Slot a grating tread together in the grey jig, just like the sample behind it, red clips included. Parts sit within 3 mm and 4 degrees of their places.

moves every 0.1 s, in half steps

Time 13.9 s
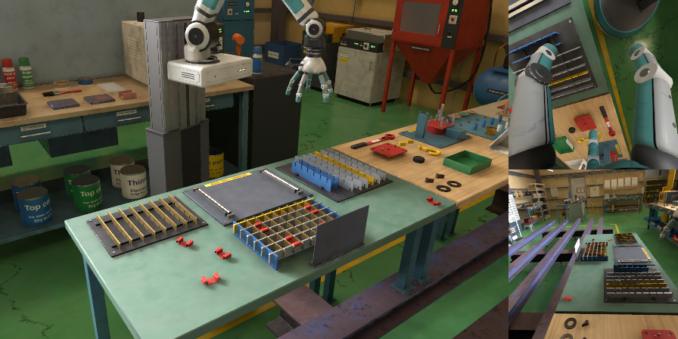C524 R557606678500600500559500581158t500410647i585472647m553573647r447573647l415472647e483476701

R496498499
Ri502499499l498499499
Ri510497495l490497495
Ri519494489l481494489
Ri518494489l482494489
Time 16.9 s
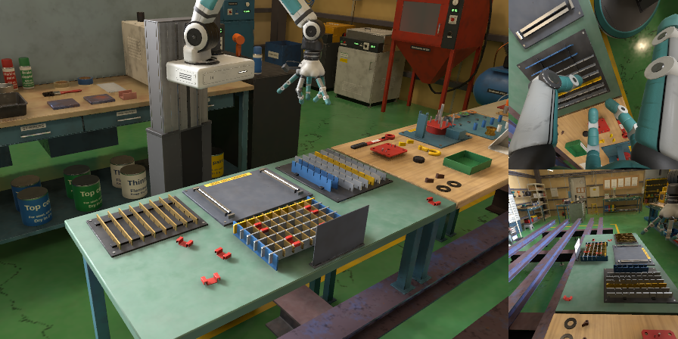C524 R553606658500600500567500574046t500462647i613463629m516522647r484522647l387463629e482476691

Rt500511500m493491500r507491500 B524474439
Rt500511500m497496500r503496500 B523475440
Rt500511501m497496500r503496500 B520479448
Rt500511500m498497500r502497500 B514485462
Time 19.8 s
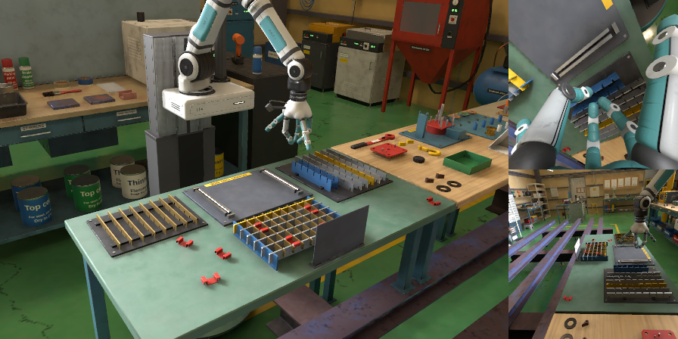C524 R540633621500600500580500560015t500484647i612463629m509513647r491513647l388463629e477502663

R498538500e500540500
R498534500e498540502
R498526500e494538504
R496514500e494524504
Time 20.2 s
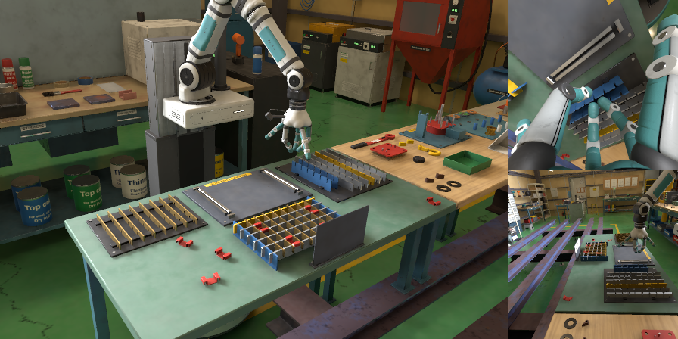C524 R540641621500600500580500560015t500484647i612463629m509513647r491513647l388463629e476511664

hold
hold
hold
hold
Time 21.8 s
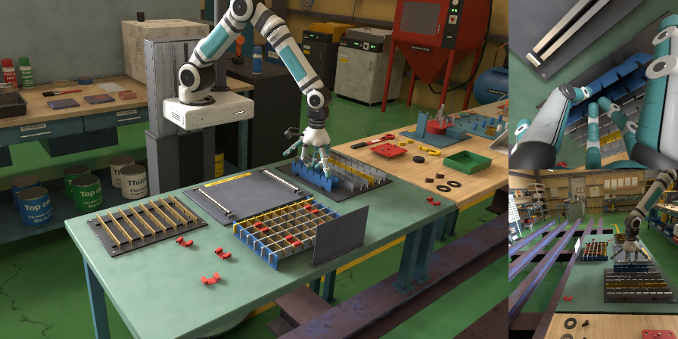C524 R558656618500600500580500560015t500484647i612463629m509513647r491513647l388463629e493524656

hold
hold
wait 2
R494508502
R490518504t500502500m499498500r501498500
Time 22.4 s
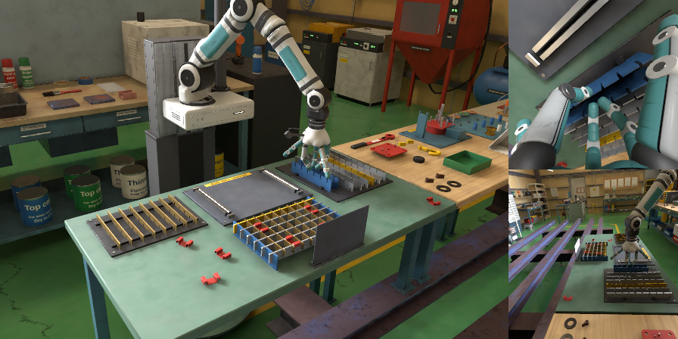C524 R558657618500600500580500560015t500484647i612463629m509513647r491513647l388463629e494524656

R492522504t500505500m497496500r503496500
R496518502t500505500m497496500r503496500
R498510500t500505500m497495500r503495500
Rt500505500m496495500r504495500
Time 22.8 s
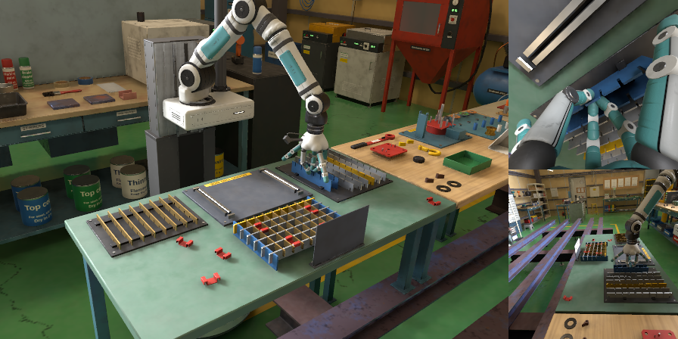C524 R557661619500600500580500560007t500489647i612463629m507510647r493510647l388463629e495526655

Rt500505500m495494502r505494502
Rt500502498m495495500r505495500
Rt500506496i498501502m495494494r505494494l502501502
Rt500510493i494502505m493491490r507491490l506502505
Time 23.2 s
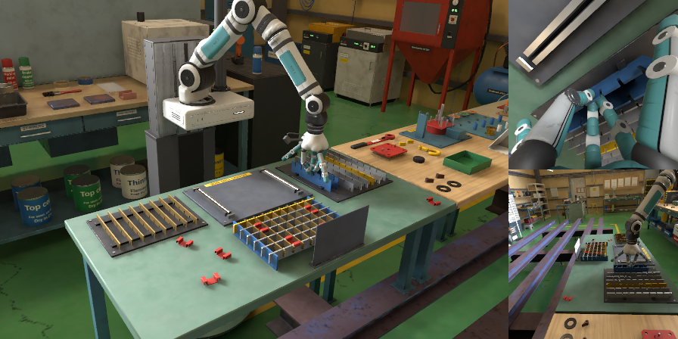C524 R557661619500600500580500560003t500490648i612463629m506507651r494507651l388463629e495526655

Rt500512493m492491490r508491490
Rt500513493i494502505l506502505
Ri494502505l506502505
Ri494502505l506502505
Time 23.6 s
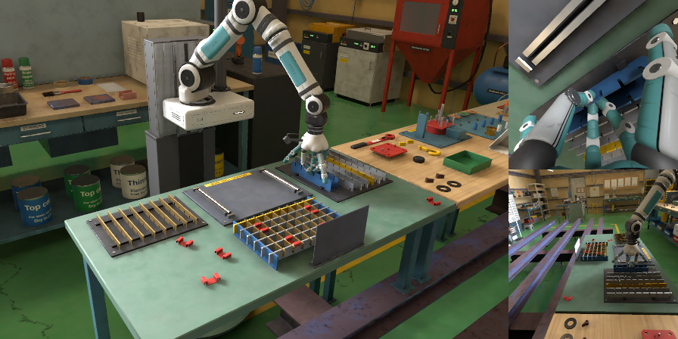C524 R557661619500600500580500560002t500492647i605466636m506507648r494507648l395466636e495526655

R498490500i494502504m492490493r508490493l506502504
R498482500i494502504l506502504
R496476500i494502504l506502504
R496474502i493502504l507502504
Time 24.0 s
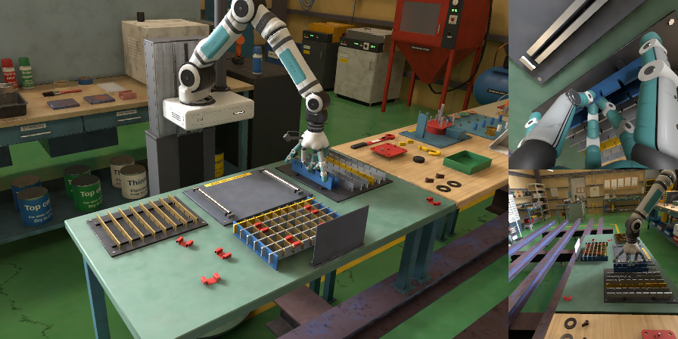C524 R557659619500600500580500560002t500492647i599468640m506507648r494507648l401468640e494524656

R498476500
R498482500
R498490500i497501501l503501501
hold
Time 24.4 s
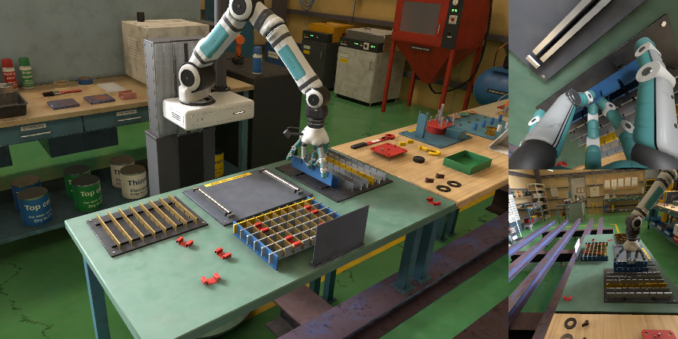C524 R557656619500600500580500560002t500492647i592470644m506507648r494507648l408470644e492523657

Ri497501501l503501501
hold
R496496500
R492490496
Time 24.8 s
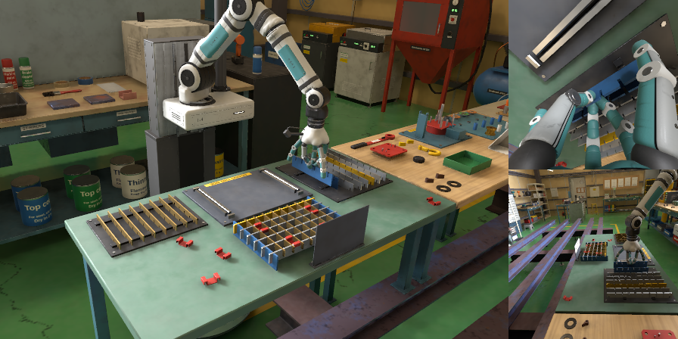C524 R557656619500600500580500560002t500492647i589471645m506507648r494507648l411471645e493523657

R482484493
R459480480500500498500
R437476466
R420478457
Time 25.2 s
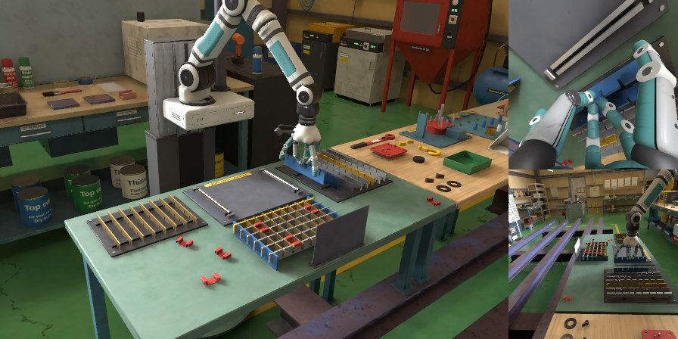C524 R547652613501600500580499560002t500492647i589471645m506507648r494507648l411471645e487520656

R410484451498500498500
R406488448
R406490448
R406492450
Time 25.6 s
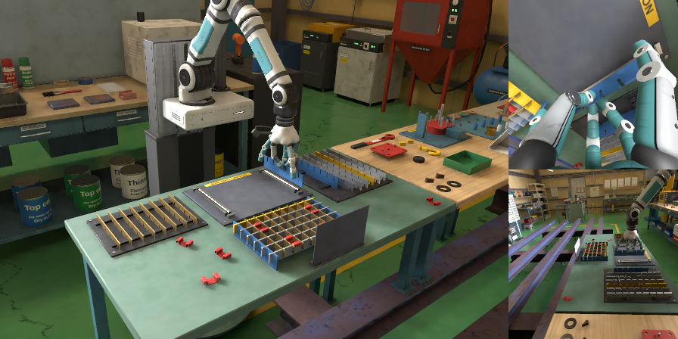C524 R529650603502600499580499560002t500492647i589471645m506507648r494507648l411471645e476515654

R406494450498500500500
R406494448
R404496448498500500500
R404500450
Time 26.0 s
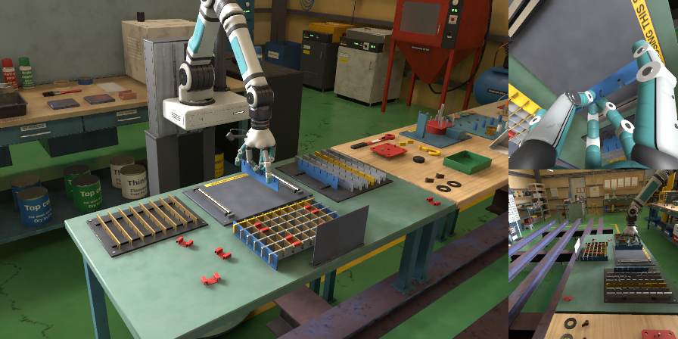C524 R506650590503600499580499560002t500492647i589471645m506507648r494507648l411471645e467513651

R406500450498500500500
R408500447
R406502448498502500500
R408508449
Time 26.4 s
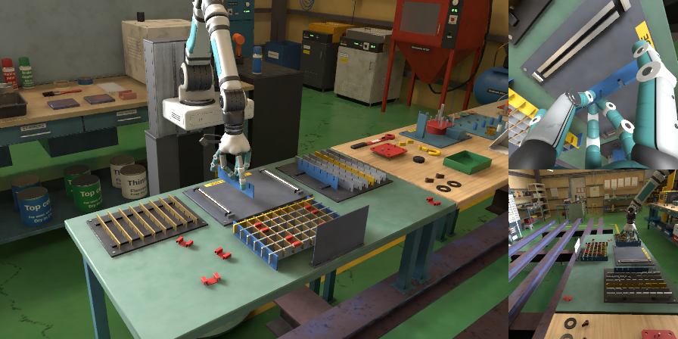C524 R486651579503600498580499560002t500492647i589471645m506507648r494507648l411471645e460514646

R410510451498500500500
R422514457t500512492m492491493r508491493
R441516468498500500500
R465512483
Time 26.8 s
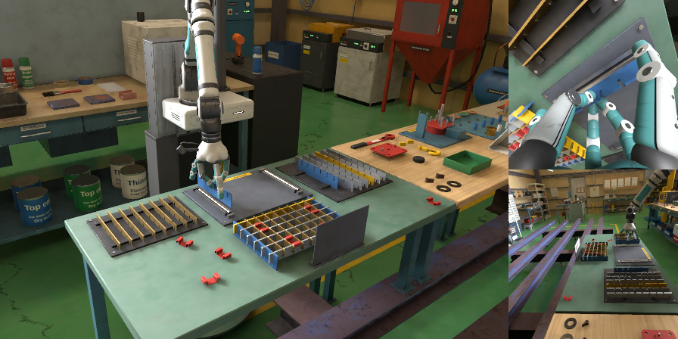C524 R471654570504600497580498560002t500493646i589471645m506508648r494508648l411471645e454516640

R486506493
R496504498
R500502502
R500500502
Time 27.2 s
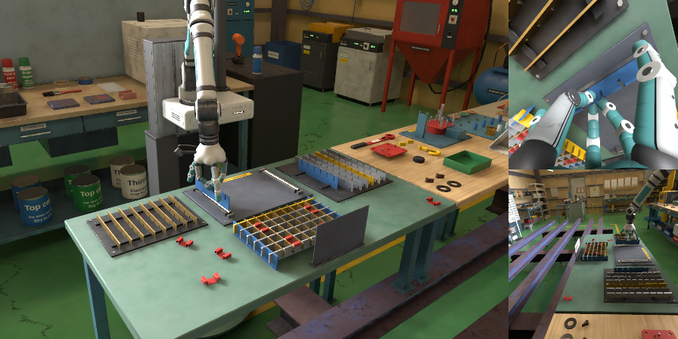C524 R470656569504600497580499560002t500493646i589471645m506508648r494508648l411471645e454517638

hold
R498498502
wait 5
R502498502
hold
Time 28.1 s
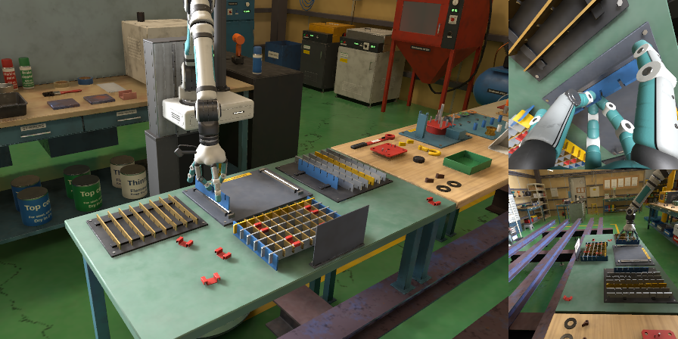C524 R470656570504600497580499560002t500493646i589471645m506508648r494508648l411471645e454517638

R500496502
hold
hold
R496496500504498494500
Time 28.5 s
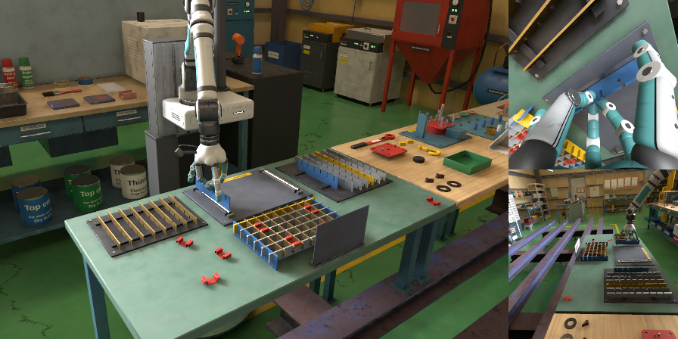C524 R470656570504600497580499560002t500493646i589471645m506508648r494508648l411471645e454517638

R496494498506498488500
R498494498504500490500
R498496500
hold
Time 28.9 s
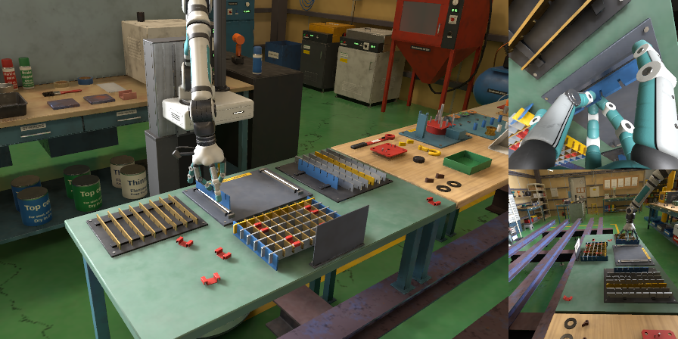C524 R470656569510600500579492560002t500493646i589471645m506508648r494508648l411471645e452518637

hold
hold
R500500502
R502504502500500498500
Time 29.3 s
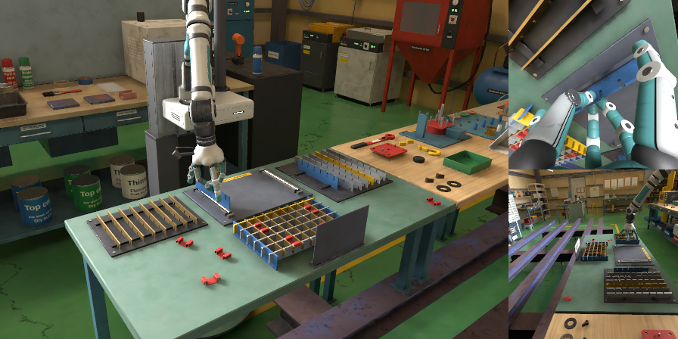C524 R470656569510600500579492560002t500493646i589471645m506508648r494508648l411471645e452518637

R502506502
R498508502
R498508502
R498506502
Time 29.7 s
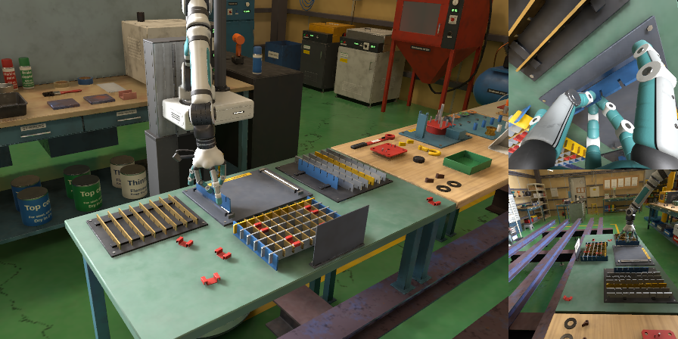C524 R470658569510599500579492560002t500493646i589471645m506508648r494508648l411471645e453519635

R498502502
R496502504
R498504504502500502500
R500504500504500504500
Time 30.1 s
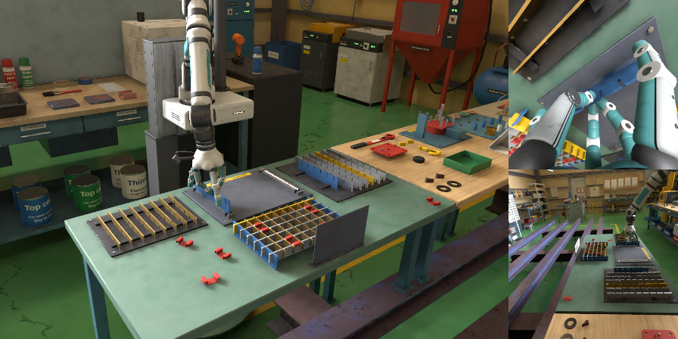C524 R470660570510600501579492560002t500493646i589471645m506508648r494508648l411471645e453520634

R502504498506500504500
R500506498506500504500
R500502500
Rt500512493m492492494r508492494
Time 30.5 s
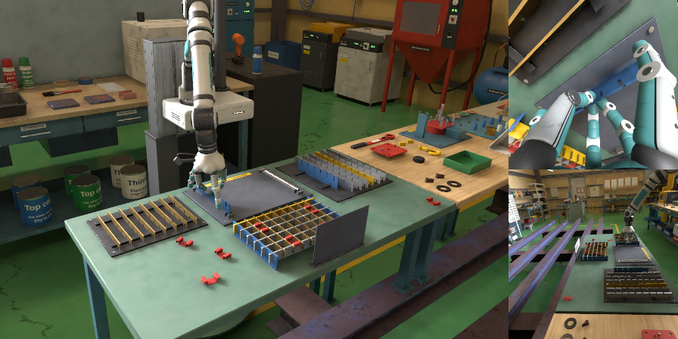C524 R470661569507600504580492560002t500493646i589471645m506508648r494508648l411471645e454521632

hold
hold
Rt500506497m496495497r504495497
Rt500499500m500499500r500499500
